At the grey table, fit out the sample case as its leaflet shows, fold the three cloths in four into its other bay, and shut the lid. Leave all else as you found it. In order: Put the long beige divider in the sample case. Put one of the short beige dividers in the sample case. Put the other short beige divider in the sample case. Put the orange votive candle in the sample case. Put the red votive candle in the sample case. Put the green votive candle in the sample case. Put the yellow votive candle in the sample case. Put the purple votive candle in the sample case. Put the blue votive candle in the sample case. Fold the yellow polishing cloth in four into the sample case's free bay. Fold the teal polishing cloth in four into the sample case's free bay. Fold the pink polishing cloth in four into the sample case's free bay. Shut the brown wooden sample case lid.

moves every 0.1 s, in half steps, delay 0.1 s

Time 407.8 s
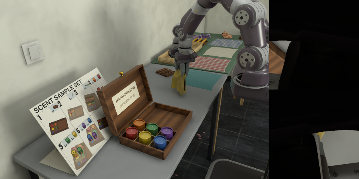C526 R556628562501600499401501484003e607524553 L560627537501600500599499516010e587517500

hold
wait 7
R499494494500506500500 L493494492500506500500
R499488487500514500500 L486488487500512500500
R496482481500520500500 L478482481500520500500
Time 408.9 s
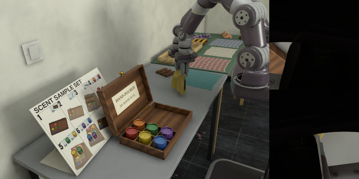C526 R556627561501600499401501487003e607523553 L559627536501600500599499513010e587517499

R493480474500526500500 L471480475500526500500
R492478472500528500500 L467478472500528500500
R492478472500528500500 L467478472500528502500
R492478472498528502500 L467480474500528502500
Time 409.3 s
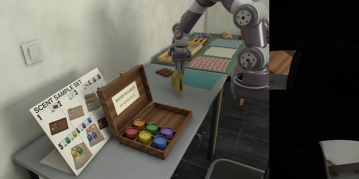C526 R554623556501600499400501505003e608522550 L553623531502600500600498495010e585515495

R492482472498528502500 L465482474500528502500
R491484467500528500500 L465484472500528500500
R489488465500528500500 L464488470500528500500
R486490462500528500500 L461490471500528502500
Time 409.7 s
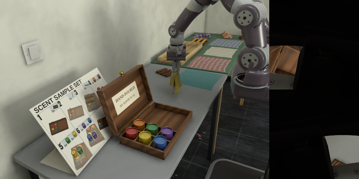C526 R552620551500600499403501523003e608521547 L546620526501600500597499477010e583514492

R486490462498528500500 L463490472500526502500
R485492464498526500500 L465492472500526502500
R486494468500522500500 L469492475500524502500
R491494476500518500500 L476494480500518502500
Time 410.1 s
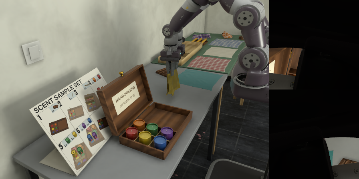C526 R548618543501600498409501542003e607522544 L538618520501600500591499458010e579514489

R494494482500514502500 L483494486500512500500
R500496490 L493496492498508500500
L500498498
L502498502500500502500
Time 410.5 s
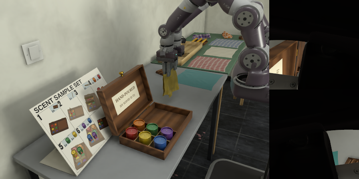C526 R547618539500600499414501551003e606523542 L534617517501600499586498448010e577515488

L502498502
hold
R502498500500502500500
hold
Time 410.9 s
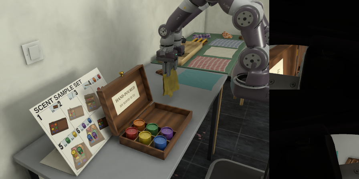C526 R547618539500600498414501551003e606523542 L533617517501600499586499449010e578515488

hold
hold
hold
B500506500
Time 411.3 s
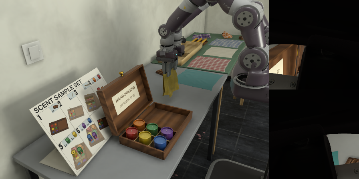C526 R547618539500600498414501551003e606523542 L533617517501600500586499449010e578515488

B500518500
B500533500
B500547500
L496500489502500498500 B500556499
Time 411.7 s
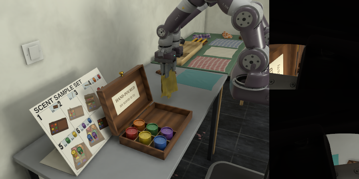C526 R543618532500600498414501551003e602523536 L529617510500600499586499449010e574515482

B500561499
B500560500
R503498503 B500555500
B500546500
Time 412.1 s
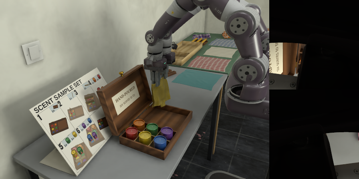C526 R527618507500600499414501552003e587523510 L514617485501600500586499449010e558515456

B500534499
B500519500
hold
hold
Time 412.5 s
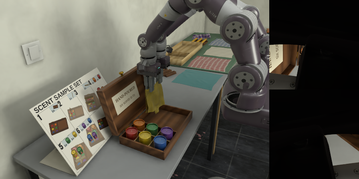C526 R522618499500600499414501552003e582523502 L509617477501600500586499449010e554515448

hold
hold
hold
hold
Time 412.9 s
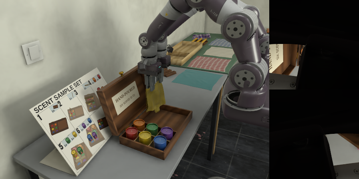C526 R523618500500600498414501552003e582523502 L510617478501600500586499449010e553515448

hold
hold
hold
hold
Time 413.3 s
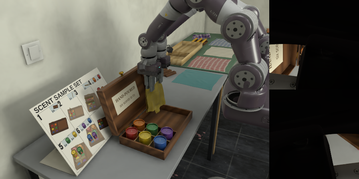C526 R523618500500600498414501552003e582523502 L510617477501600500586499449010e553515448

hold
hold
hold
hold
hold
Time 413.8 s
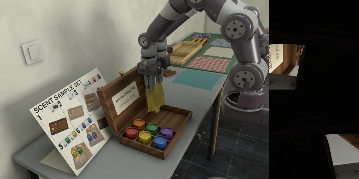C526 R523618500500600498414501552003e582523502 L510617477501600500586499449010e553515448

hold
B500499500
B500492500
B500479501
B501464501
B501452502
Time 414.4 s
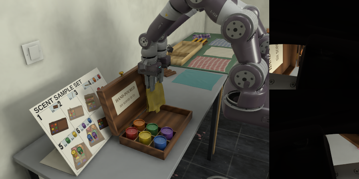C526 R525618503501600499414501551003e586523509 L512617481501600500586499449010e558515455

B501443502
B501439502
B501440501
B501446501
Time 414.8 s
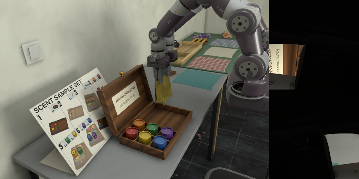C526 R536618522500600498414501551003e595523525 L523617500501600500586499449010e567515470

B501455501
B500468501
B500483501
hold
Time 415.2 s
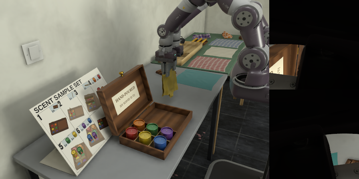C526 R546618540500600498414501551003e605523542 L533617518501600499586499449010e577515488

hold
hold
hold
hold
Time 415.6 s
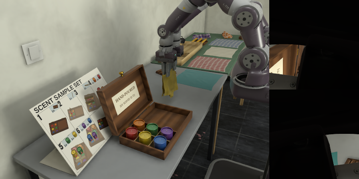C526 R545618538500600499414501551003e605523542 L532617516501600500586499449010e577515488

hold
hold
hold
hold
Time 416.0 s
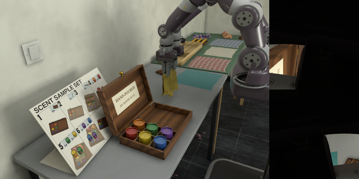C526 R546618539500600498414501551003e605523542 L533617517501600500586499449010e577515488

hold
hold
hold
hold
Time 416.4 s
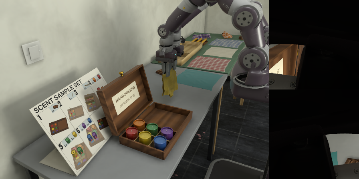C526 R546618539500600498414501551003e605523542 L533617517501600500586499449010e577515488

hold
hold
hold
R502498500500500500517
hold
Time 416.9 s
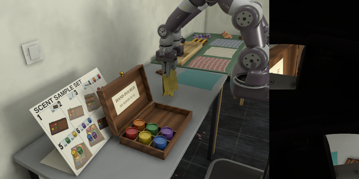C526 R546618539500600498414501551003e605523542 L533617517501600500586499449010e577515488

hold
hold
R504498501500500500516
R509490508
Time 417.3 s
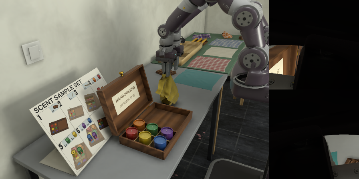C526 R546618539500600498414501551020e605523542 L533617517501600500586499449010e577515488

R515482517
R518482529 L504492499
R523486534 L507486497
R531490546 L509478496
